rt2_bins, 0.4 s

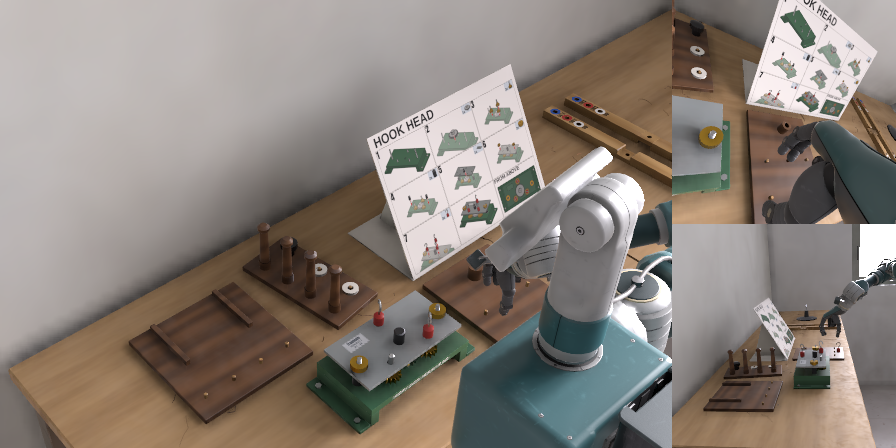R 366 -312 137, 3 1 -100, 83 -55 1, 57, tips 15 11 124, 24 83 125, 6 83 125, -10 40 66, -21 39 59. Base. Camera -320 701 1300, 56 -51 -65, -66 -75 2

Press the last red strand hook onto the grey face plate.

0 118 101 119 127 129 75 103 128 128 128 128 128 128 128 128 128 128 128 128 128 128 128 128 128 128
